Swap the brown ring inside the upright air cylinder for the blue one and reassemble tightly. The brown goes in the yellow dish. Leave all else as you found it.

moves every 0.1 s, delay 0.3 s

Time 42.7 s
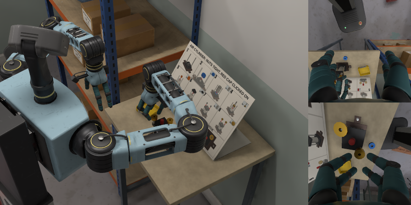C544 R501784524496600507412500452035t519474631i519525631m481518629r481482629e531732449 L451761522500600500451500587112t519566631i519434631m481434631r481566631e404727578

R509500495500576500500e500496501
R508500493500576500500
R507499491500576500500
R505499490500576500500
R503499489500576500500
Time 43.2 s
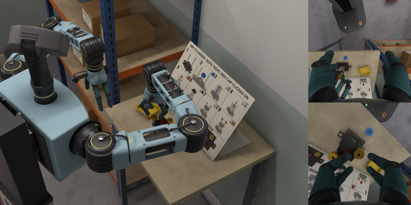C544 R506784524505600507418500557036t519474631i519526631m481525631r481475631e531732449 L451761522500600500451500587112t519566631i519434631m481434631r481566631e404727578

R500500489500576500500e500499501
R498500488500576500500e500499500
R496500489500576500500
R493499490500576500500
R491499492500576500500
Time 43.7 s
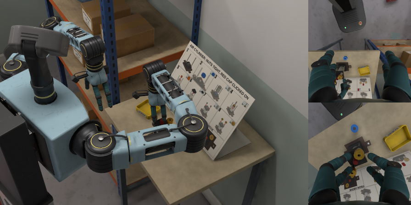C544 R508784520508600499514500599035t519474631i519526631m481525631r481475631e531732449 L451761522500600500451500587112t519566631i519434631m481434631r481566631e404727578

R490499493499576500500
R489500495499576500500e500502500
R488502498500576500500e500501500
R488504500500574500500
R490504502500565500500
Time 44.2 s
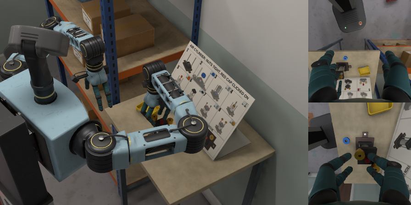C544 R505784516502600492595500532035t519474631i519526631m481525631r481475631e531734449 L451761522500600500451500587112t519566631i519434631m481434631r481566631e404727578

R492503502500552500500t500506499i500495500m500494500r500506500
R495502501500533500500i500489500m500490500r500510500
R497502500t500506500m500495500r500505500
Rt500504500i500496500m500495500r500505500
R499500500500501500500t500504500i500502500m500497500r500503500
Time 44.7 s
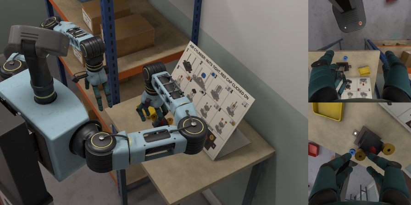C544 R501786517495600493582500443031t519477631i519524631m481523631r481477631e531735449 L451761522500600500451500587112t519566631i519434631m481434631r481566631e404727578

Rt500502499i500495498m500496499r500504499
Rt500508497i500484494m500488495r500512495
Rt500510496i500479492m500484493r500516493
Rt500507497i500483494m500489495r500511495
R500499499500493500500t500510497i500480493m500492497r500508497
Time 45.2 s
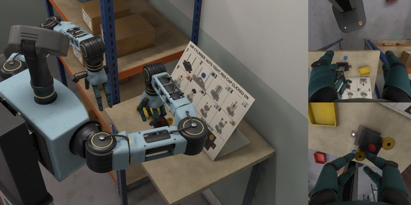C544 R500786517495600494576500435022t519482631i519520631m481516631r481484631e531735449 L451761522500600500451500587112t519566631i519434631m481434631r481566631e404727578

R501499498500480500500t500511495i500479491m500492496r500508496
R504499497500462500500t500510497i500481493m500494498r500506498
R507499497500444500500t500511496i500479491m500492496r500508496e500495501
R509499498500432500500t500513495i500476490m500490495r500510495
R510499500500426500500i500475489m500489494r500511494
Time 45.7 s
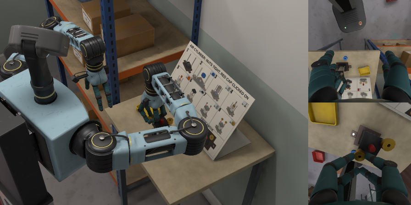C544 R501786516495600493584500445019t519483630i519518631m481506627r481494627e531735449 L451761522500600500451500587112t519566631i519434631m481434631r481566631e404727578

R510499502500424500500i500476489
R509499505500424500500
R508499507501423500500e500494501
R506499509501423500500
R504499510501423500500
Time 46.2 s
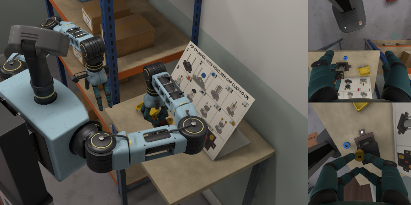C544 R505786516503600492592500539019t519483630i519518631m481506627r481494627e531734449 L451761522500600500451500587112t519566631i519434631m481434631r481566631e404727578

R501499511500424500500
R499499511500424500500
R497499511500424499500e500498500
R494499510501423500500e500498500
R492499509501423500500e500498500
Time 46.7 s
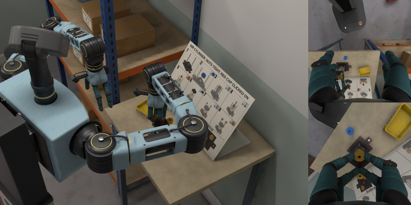C544 R508786520508600499506500600019t519482630i519517631m481506627r481494627e531733449 L451761522500600500451500587112t519566631i519434631m481434631r481566631e404728578

R490499507500424500500e500500500
R489499506500424500500e500499501
R488499503500424500500
R488499501501424500500
R488499498501424500500
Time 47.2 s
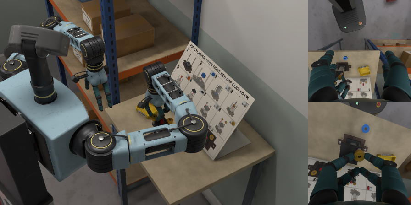C544 R506786524504600507414500550019t519482630i519517630m481506627r481494627e531732449 L451761522500600500451500587112t519566631i519434631m481434631r481566631e404727578

R488499496500424500500
R490499494500424500500e500501500
R491499492500424500500e500500500
R493499491500430500500e500499500
R495499492500440500500e500498501
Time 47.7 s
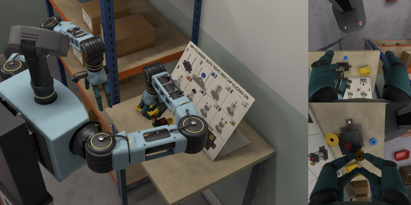C544 R501786524496600507411500455019t519482630i519517630m481506627r481494627e531733449 L451761522500600500451500587112t519566631i519434631m481434631r481566631e404727578

R497499495500464500500t500507498i500488496m500495498r500505498e500500500
R499498500500496500500t500499500i500500501m500500499r500500499e500498501
R500496504500528500500t500498500i500502500m500502500r500498500
R502494507500553500500t500496500i500504499m500504500r500496500
R504494508500567500500t500493500i500506499m500512502r500488502
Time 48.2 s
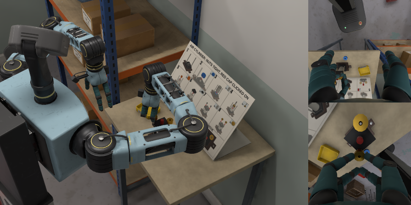C544 R499786521492600501484500401020t519482630i519518631m481506627r481494627e531733449 L451761522500600500451500587112t519566631i519434631m481434631r481566631e404727578

R507496508500573500500i500507500m500514503r500486503
R509498506500575500500t499497500i500504500m500513503r500487503e500498500
R510499504500576500500m500509502r500491502e500495501
R510500501500576500500
R510500499500576499500t500500501m500503501r500497501
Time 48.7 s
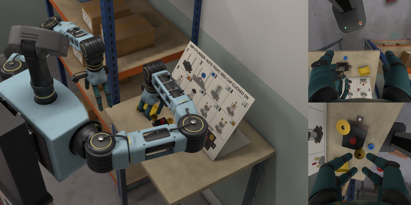C544 R500784524494600506425500434032t519475630i519524631m481515628r481485628e531732449 L451761522500600500451500587112t519566631i519434631m481434631r481566631e404727578

R510499496500576500500m500502501r500498501
R509499494500576500500
R508499492500576500500e500498501
R506500490500576500500e500497501
R504499489500576499500
